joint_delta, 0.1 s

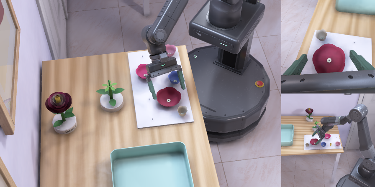R joints 4 39 82 50 47 89, 633 42 70, 38 54 -76, 82 -57 0, 108. Torso joints 366. Camera 1585 596 1477, -50 -36 -79, -54 84 -4

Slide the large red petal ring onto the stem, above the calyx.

R500504501503497496500
